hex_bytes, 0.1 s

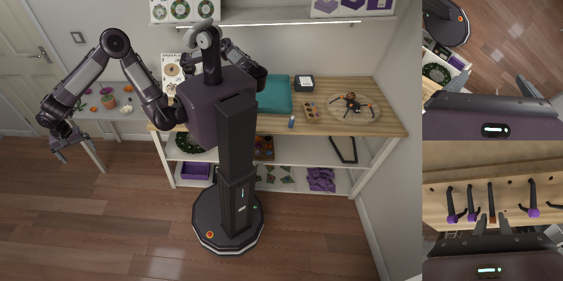R -202 953 1241, -4 91 -42, 100 0 -9, 26. L -608 713 614, 0 100 0, -87 0 -49, 110. Base. Camera 1031, -5 74 67, 100 7 0

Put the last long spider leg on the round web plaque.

800800800800800800C3A800800800800800800000800800800
